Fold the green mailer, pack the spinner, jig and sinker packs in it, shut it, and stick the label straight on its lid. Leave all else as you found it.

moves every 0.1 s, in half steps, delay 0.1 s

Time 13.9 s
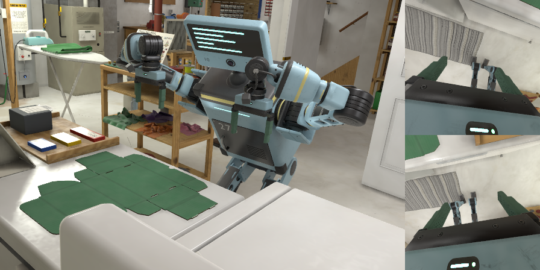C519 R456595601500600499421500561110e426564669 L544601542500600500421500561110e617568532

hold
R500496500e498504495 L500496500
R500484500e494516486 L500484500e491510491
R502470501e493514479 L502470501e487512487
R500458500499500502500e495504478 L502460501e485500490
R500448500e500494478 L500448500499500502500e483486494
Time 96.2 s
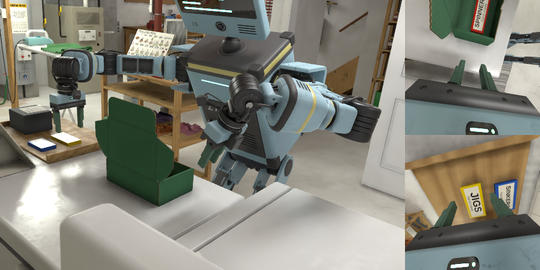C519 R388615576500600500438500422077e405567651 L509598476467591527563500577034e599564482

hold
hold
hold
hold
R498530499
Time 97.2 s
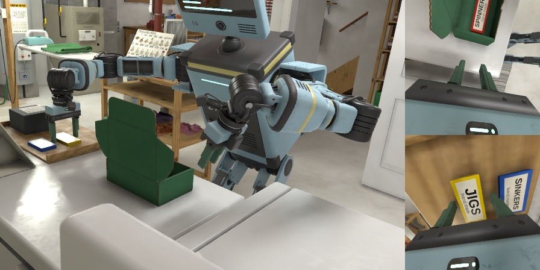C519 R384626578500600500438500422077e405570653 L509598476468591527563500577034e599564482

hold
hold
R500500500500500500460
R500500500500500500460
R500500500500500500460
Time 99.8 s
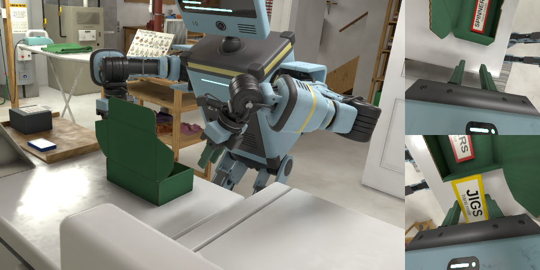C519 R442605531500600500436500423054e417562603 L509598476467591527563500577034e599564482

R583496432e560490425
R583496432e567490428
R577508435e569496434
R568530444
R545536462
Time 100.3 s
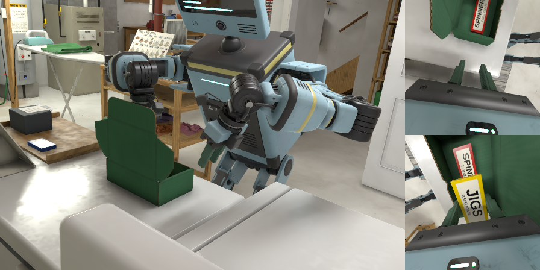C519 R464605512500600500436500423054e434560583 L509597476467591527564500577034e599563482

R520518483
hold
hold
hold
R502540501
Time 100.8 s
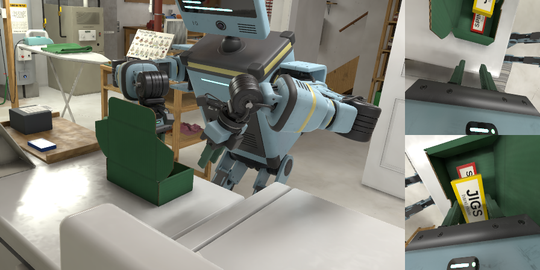C519 R470609508500600500436500423054e439562579 L509598476467591527564500577034e599563482

R503576504
R501578503
R500554500
R500528500
R499510502
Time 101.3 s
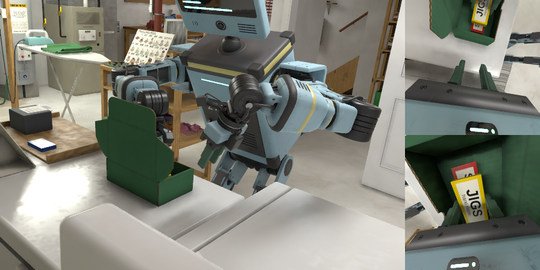C519 R470624508500600500436500423054e439571579 L509598476467591527563500577034e599563482

hold
R500500500
R500500500500502500518
hold
hold
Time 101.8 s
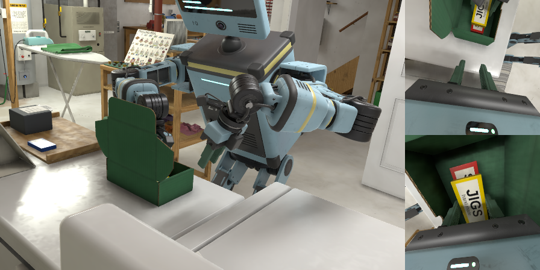C519 R470625508500600500436500423058e439571579 L509598476467591527563500577034e599563482

hold
R500492500
R500458500e499470497
R496420503e496450500
R478412518
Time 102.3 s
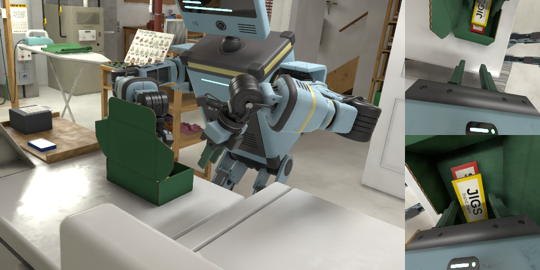C519 R470621508500600500436500424072e438569579 L509598476467591527563500577034e599564482

R458430535
R437458551
R425484561
R421496566e437498569
R422498567502498501500e443498570
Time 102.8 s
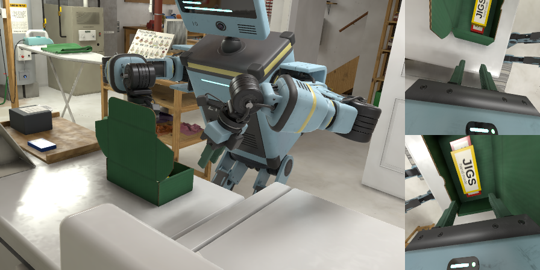C519 R458606518500600499435499424072e427562589 L509598476467591527563500577034e599564482

R422498567e448500573
R423500565501498498510e453506573
R421500561e459502574
R415504558
R412504548
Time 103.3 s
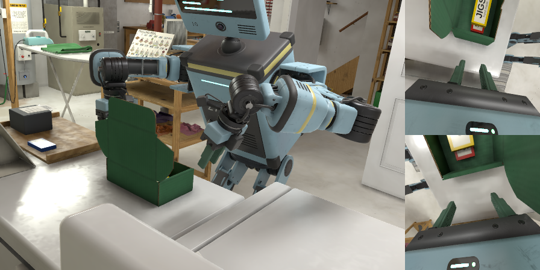C519 R437606536501600500437500423082e413562609 L509598476467591527563500577034e599564482

R408512542
R405512533
R404516531e488502543
R404516531
R404514531
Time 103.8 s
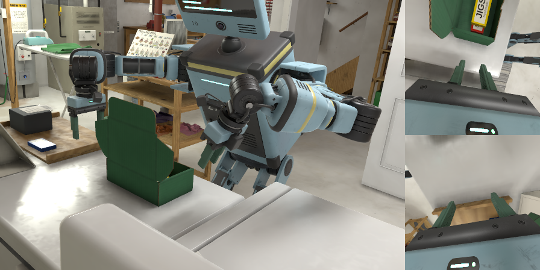C519 R412609547501600500437500423082e408564624 L509598476467591527563500577034e599564482

R404516531
R403516530
R403516530
R405516529499498502500
R411514527e501496503
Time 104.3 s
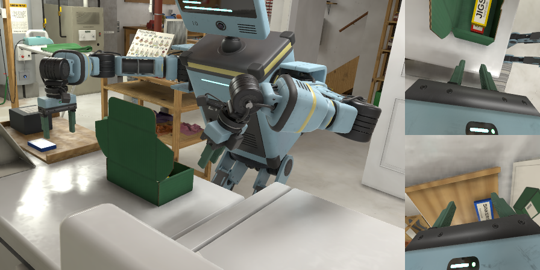C519 R386613555501600500437501423082e406566629 L509598476467591527563500577034e599564482

R421512524
R453506515
R484502505
hold
hold
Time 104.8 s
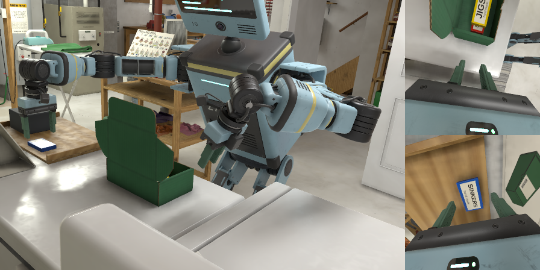C519 R370615560501600500437500422082e407566628 L509598476467591527563500577034e599564482

hold
R497530501
R496558503
R498562504
R497542501
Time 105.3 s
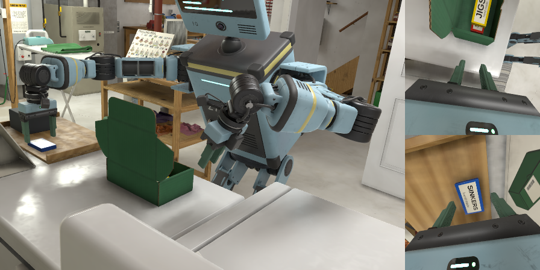C519 R369621561501600500437500422082e407569629 L509598476467591527563500577034e599564482

R500522500
hold
hold
hold
R500502500500500500460
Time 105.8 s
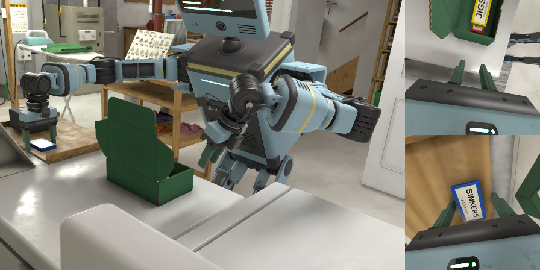C519 R369627561500600499437500422082e407571629 L509598476467591527563500577034e599564482

R500502500500500500460
R500502500500500500460
R501502498500500500460
R501502498500500500490
R501502498500500500490
R501480498500500500490
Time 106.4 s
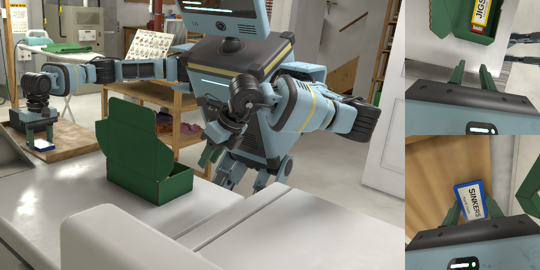C519 R369627561500600499437500422054e407571629 L509598476467591527563500577034e599564482

R501438498
R517412493e498460499
R548418484e498462499
R574446476e498476504
R588474472e499490502 L500502500
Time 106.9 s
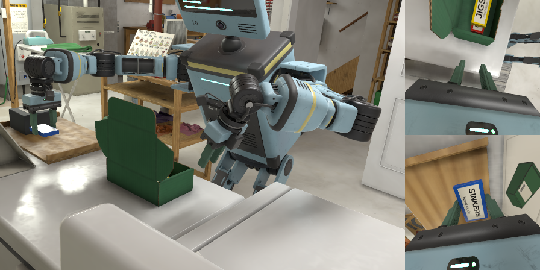C519 R376611558500600499437499422054e406565629 L509598476467591527563500577034e599563482

R596488469501500498500e501496494
R599488467
R598492468
R599490467
R598492468501502498500 L494492495504500506500
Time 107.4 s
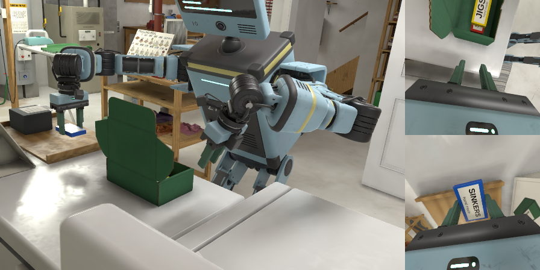C519 R401608550500600500437500422054e407564628 L509598476467591527564500577034e599564482

R596492467e511492465 L480478486513500518500
R596492465 L471468481522500527500
R596490463 L468466480523500529500
R595494458 L469466478523500529500
R587492450 L470464479523500529500
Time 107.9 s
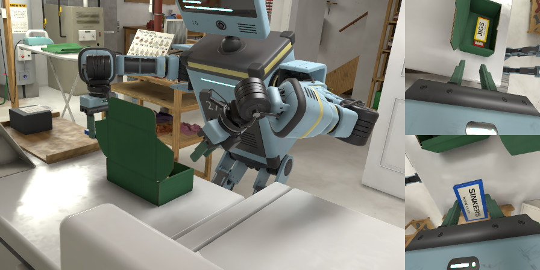C519 R428606540500600500436500423054e410563617 L502591472451578540564500577034e598566481

R584494443500502500500e535490428 L470464480525500530500
R580496437e542490425 L468466480525500530500
R579496434e548492426 L469466478523500529500e472518497
R579496434e554494426 L469466478524500528500e470514498
R579494434e560492429 L477470484518500522500
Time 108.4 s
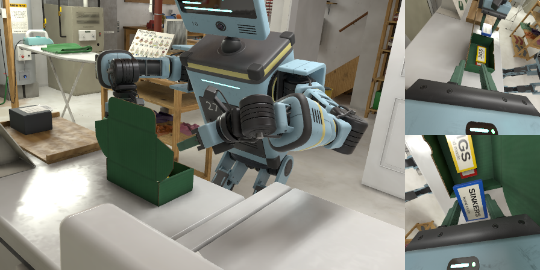C519 R450605524500600500436500423054e420561598 L494581466434551555564500577034e592571481

R578498436e566494430 L490490493508500511500
R572506440e563498440
R563528449e556512450
R542534465e537516469
R519516485
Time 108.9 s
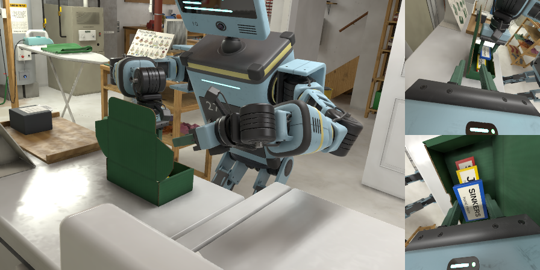C519 R469608509500600500436500423054e437561580 L492579465430542558564500577034e588572481

hold
L499500502
hold
R500516500
R504546500500498500500
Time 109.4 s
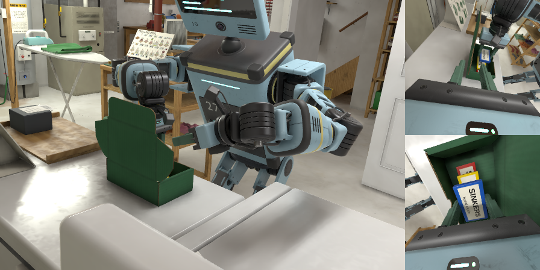C519 R470610508500600500436500423054e439562578 L492579465430543558564500577034e589572481

R505560503
R504550502
R500532500
hold
hold
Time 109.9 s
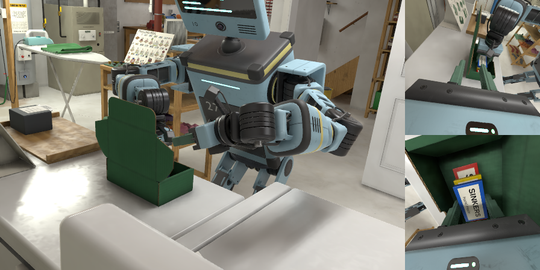C519 R471621508500600500436500423054e439569579 L492579465430543558564500577034e588572481

hold
R500502500500500500518 L481512515
R500494500 L463522531
R498458499 L455528536503500499500
R498416499498500499460e500452500 L456528534
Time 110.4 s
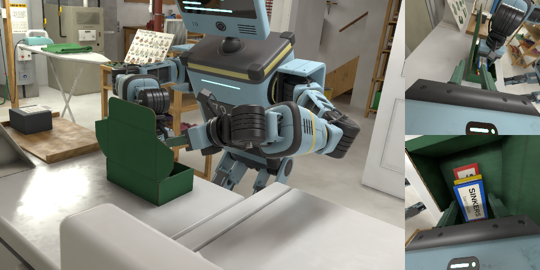C519 R471620508500600500436500423072e439569579 L487582469430542558564500577034e587574481

R498396499492498494460e488446512 L458526535
R495394497481498488460e473454522 L458526535501498498500
R487398494476496486460e467462531 L459526533
R485394490471496486465 L466518528500500500466
R484396488470496485500 L481512515
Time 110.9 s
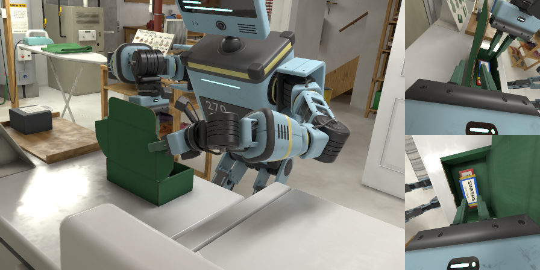C519 R469593507508599485438493422014e434557583 L475589478431543558563498577034e582577481

R484398488470496483500
R483398489470496483500 L500500500
R480400486470496483500
R468414471470496485500
R452432452470496485500e494492508
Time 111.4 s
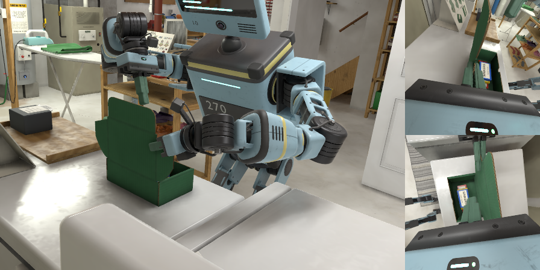C519 R464565503524588459439481423000e427551591 L474590479431542558564499577003e580578481

R444466437478498487500e507496490
R442498431485498490500
R463544448
R485574472
R510558507499502502500
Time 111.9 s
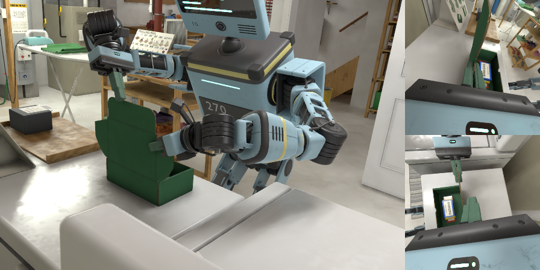C519 R452565489532579448439475425000e429552588 L474590479431542558564499577002e581578481

R528520534
R534504544
R534512539
R529524532e480512522
R524534528
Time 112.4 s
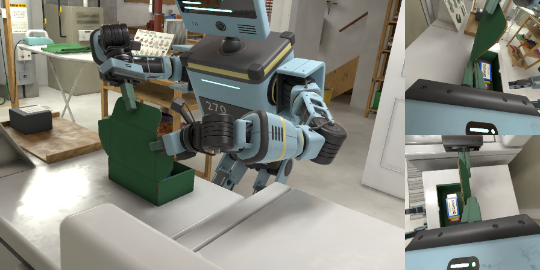C519 R459571496530579446438473426000e424560593 L474590480431542559565500576003e580579481

R527550531
R526556533
R518552522
R507544508
R499540497
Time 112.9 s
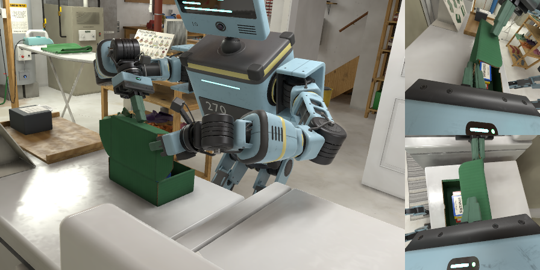C519 R464581503530578446438473426000e419566599 L474590480431542559565500576003e580579481

R495534493
R495526493
R499512497
R506488505
R509466509
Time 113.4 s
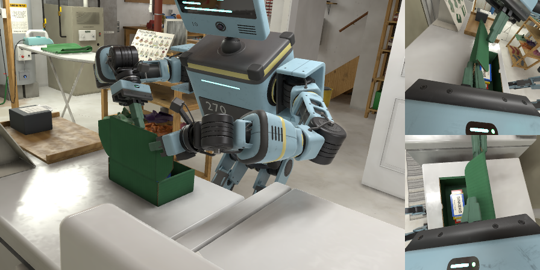C519 R463585502531579446438473426000e419569599 L474590480431542559564499576003e580579481

R495452493
R481452475
R482470478e512474486
R493490492
R498498499
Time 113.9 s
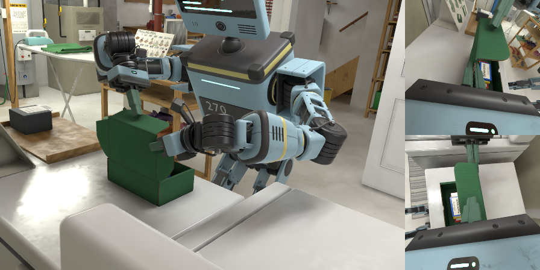C519 R461575499531579447439474425000e421562596 L474590479431542558564498577003e580578481

hold
R498500499501502498500 L500500500500498500528
R494490504508510493500
R489480508517520488500 L504496496
R487476509521526486500 L527482478501500498500
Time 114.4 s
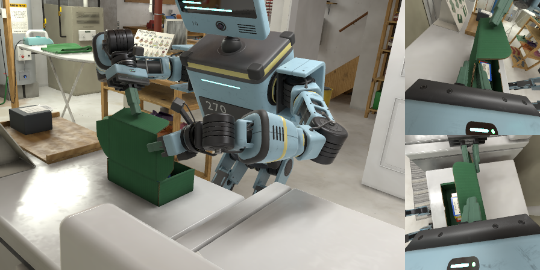C519 R460573500531580449434479428000e421561596 L474590479430542558563499577025e581578481

R484478510520528483500 L550468458502498496500e526478497
R479486510520528483500 L545472462506490487500e529470496
R474490512521526484540 L527482478509484478500
R472498511521526484540 L517490488512482472500
R471500510519528485540 L516488486512480472540
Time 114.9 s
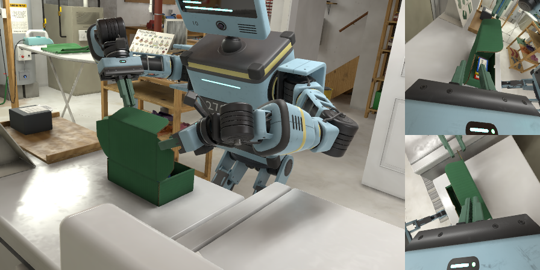C519 R455569503532584457416503445012e422556595 L483584472431548554556488582031e586573481

R473502509519528485540 L519488485512480472540
R473502509521526484540 L519488485512480472540
R473504509521526484540 L516488486512480472540
R471504510519526485535 L513488487510480471536
R471504510519526485500 L511484487510480471500
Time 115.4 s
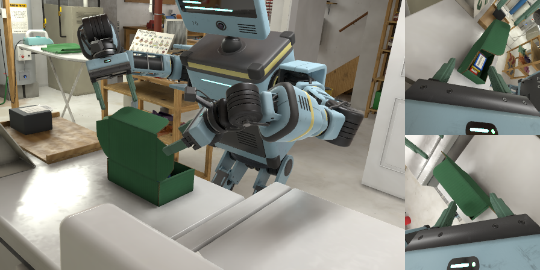C519 R447570505535587464408525471084e423555595 L488581467435560547533467588083e588566480

R471504510521528484500 L507482490512482472500
R473504509521528484500 L499480493512482472500e475464501
R474506507520526483500 L490482497512480472500e472462502
R474512507519526485500 L482486505512480472500
R478520505521526484500 L479496507512480472500
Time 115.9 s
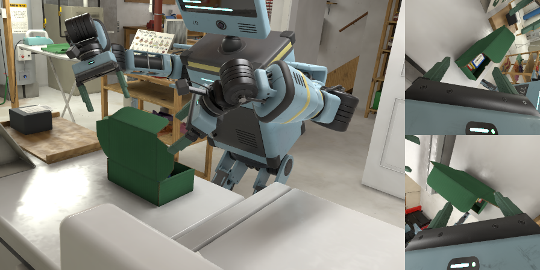C519 R440572508540587471409542501097e423554595 L488576466444571543506452587098e584557481

R482518500521526484500e508498493 L477496511509482473500
R488526496521528486500e506504492 L479508514510482471500
R493528496519528485500e503508495 L479510514512480472500
R496528496519524485500 L481514515512480472500
R497516496512514490500 L482512513512480472500
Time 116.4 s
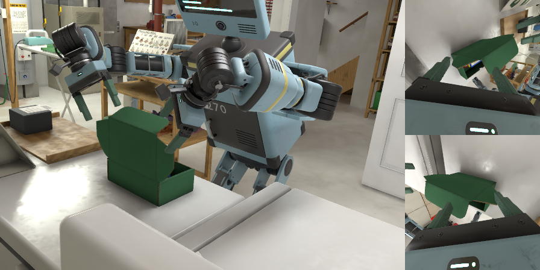C519 R436578508546585476420552531097e424556593 L482577469456580541476445580098e573552482

L484512514512480472500
L483512516511480474500
L484512514510482476500
L489508508506490483500
hold
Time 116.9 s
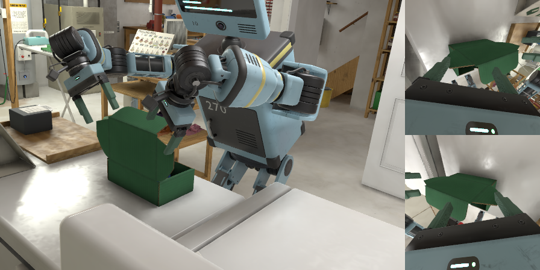C519 R436579508548585477423553536097e425557592 L478580473468585542450447569098e563549484

hold
R500500500
R500504500500502500500 L499502502
R506518501500504500500 L492518507
R510532503500506500500 L489532513
